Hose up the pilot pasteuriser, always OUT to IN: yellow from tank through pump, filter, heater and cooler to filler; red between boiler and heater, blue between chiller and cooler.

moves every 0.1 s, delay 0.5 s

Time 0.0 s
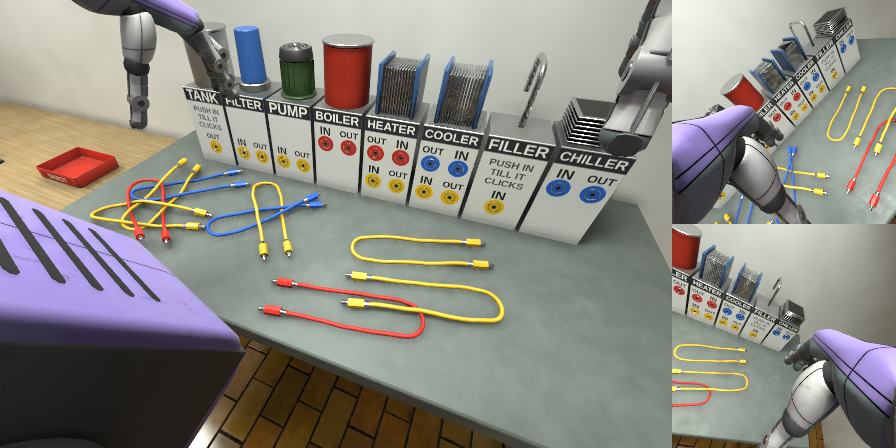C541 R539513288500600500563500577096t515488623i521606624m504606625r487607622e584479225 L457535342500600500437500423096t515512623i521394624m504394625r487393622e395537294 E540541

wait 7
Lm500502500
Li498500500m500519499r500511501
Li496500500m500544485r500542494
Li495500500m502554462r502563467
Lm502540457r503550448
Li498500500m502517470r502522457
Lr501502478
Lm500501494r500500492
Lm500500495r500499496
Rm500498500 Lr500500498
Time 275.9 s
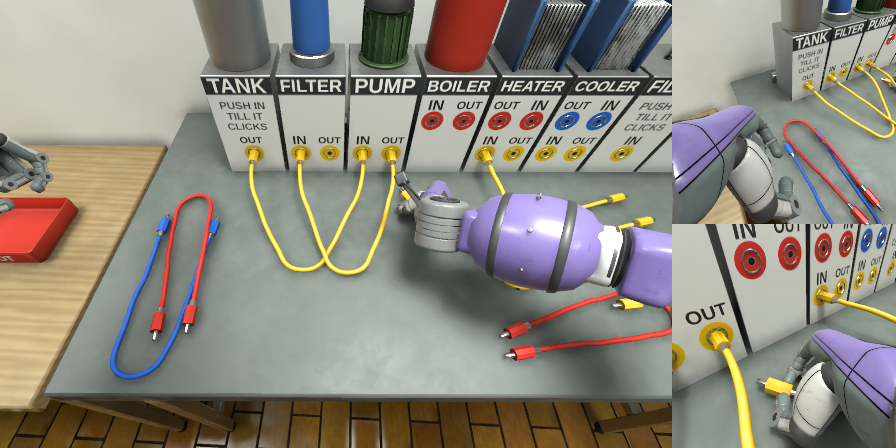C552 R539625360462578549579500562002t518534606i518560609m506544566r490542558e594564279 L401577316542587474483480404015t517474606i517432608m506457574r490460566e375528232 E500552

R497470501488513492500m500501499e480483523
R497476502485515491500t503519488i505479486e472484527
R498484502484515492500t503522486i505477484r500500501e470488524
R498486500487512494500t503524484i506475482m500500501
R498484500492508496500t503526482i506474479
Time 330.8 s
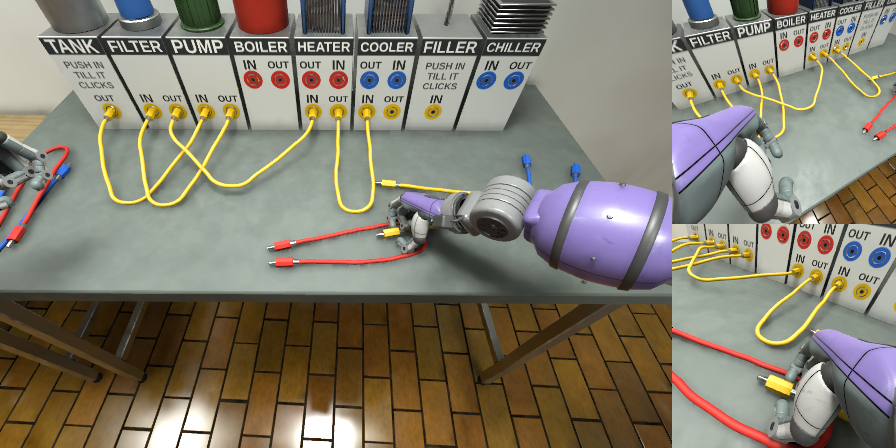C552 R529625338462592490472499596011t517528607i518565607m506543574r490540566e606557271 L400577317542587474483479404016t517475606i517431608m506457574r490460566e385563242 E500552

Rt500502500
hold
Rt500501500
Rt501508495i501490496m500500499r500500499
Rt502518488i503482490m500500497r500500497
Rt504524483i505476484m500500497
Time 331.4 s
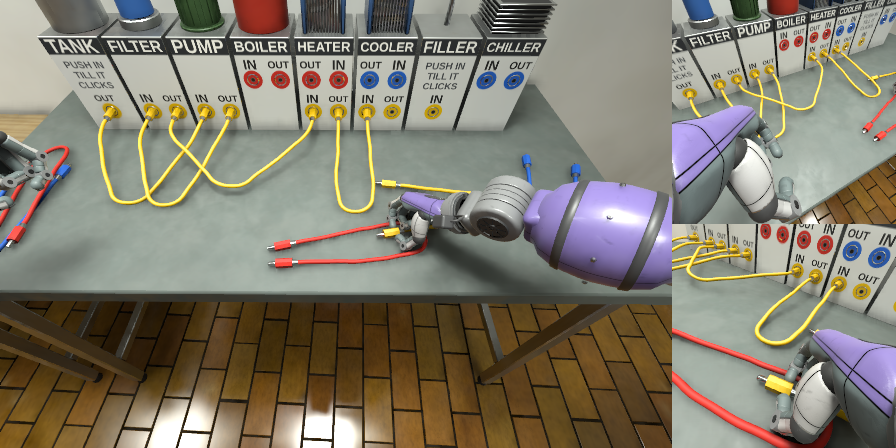C552 R529625338462592490473499596004t517534607i518564607m506543574r490540566e606557271 L400577317542587474483479404016t517475606i517431608m506457574r490460566e385563242 E500552

Ri504477485m500500497r500500497
Rm500500497r500500497
Rm500500497r500500497
Ri505476485m500500497r500500497
hold
R500500500500500500500t504523483m500500497r500501497
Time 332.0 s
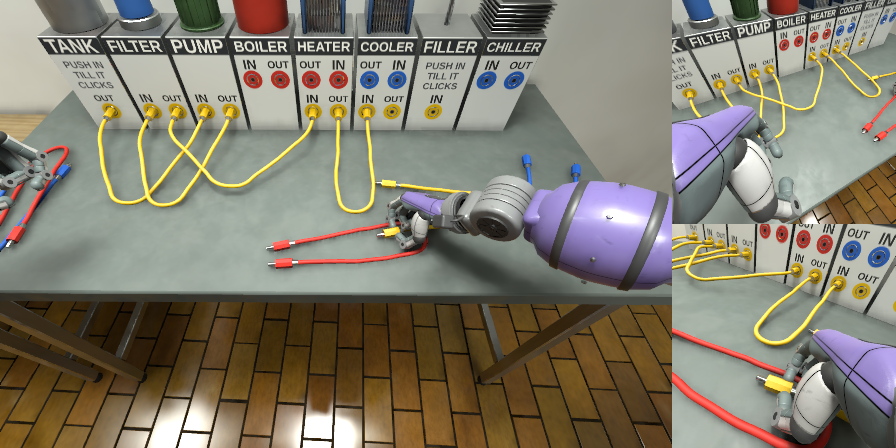C552 R529625339462592490472499596002t518536605i519563606m506543571r490541563e606557271 L400577317542587474483479404016t517475606i517431608m506457574r490460566e385563242 E500552

hold
R501502501i506475484m500500497
Rt503523483m500501498r500501499
hold
hold
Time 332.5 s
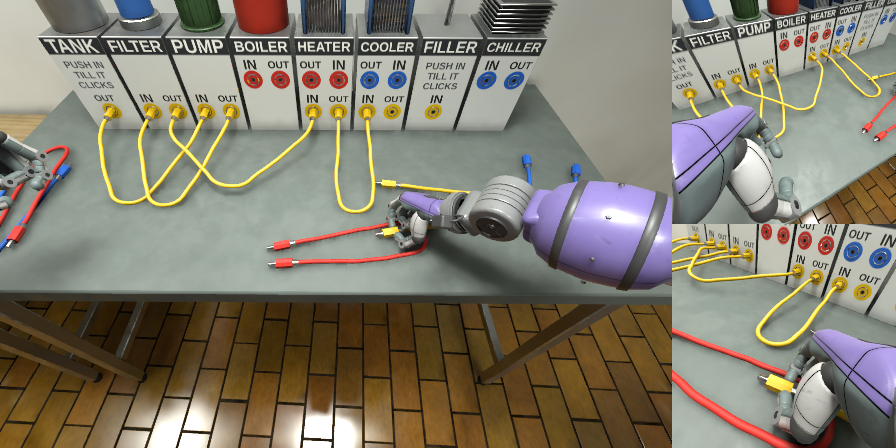C552 R529625338462592491472498596001t518537605i518563607m506543566r490541558e606557271 L400577317542587474483479404016t517475606i517431608m506457574r490460566e385563242 E500552

R500500500500500500500
hold
hold
hold
R500500500
hold
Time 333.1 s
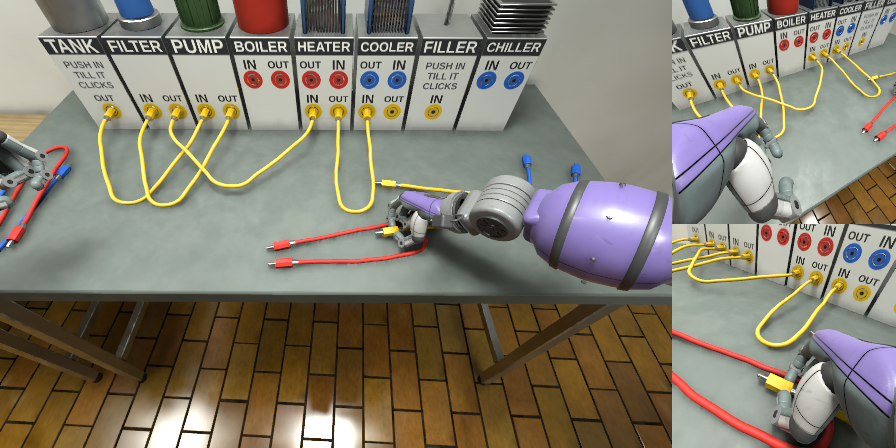C552 R529624339462592491472498596001t518537605i518563607m506544563r490543556e606557271 L400577317542587474483479404016t517475606i517431608m506457574r490460566e385563242 E500552

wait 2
Rt503524483i506475483m500501499r500501499
R500503500t502519487i505478486m500500501r500500501
R501506499498500500500t500506496i502490494m500499505r500499505
R502507498t499492500i500502499m500500508r500497509
Rt499488501i499506500m500501507r500498508
R502505498499501499500t499488502i499507501m500500506r500499505
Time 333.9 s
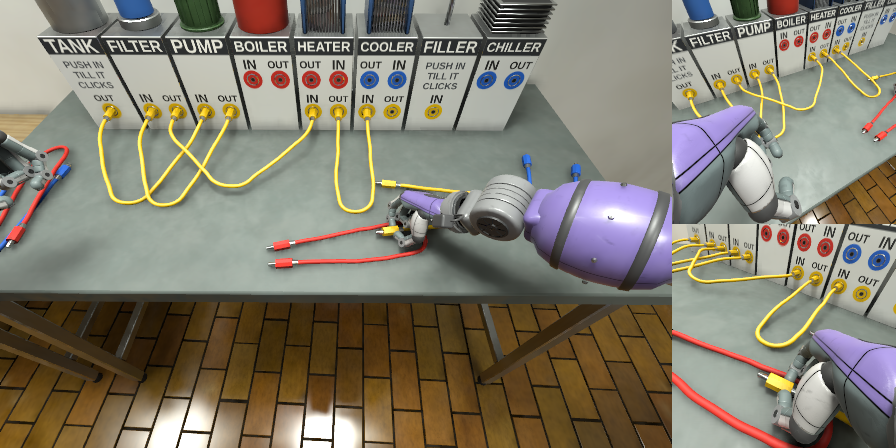C552 R529624339462592491472498596001t518538605i518563608m506545563r490543556e606557271 L400577317542587474483479404016t517475606i517431608m506457574r490460566e385563241 E500552

Rt499493501i498507502m500500502r500500504
Ri499506503m500500502
Ri498506503m500499502
hold
Rt501499500
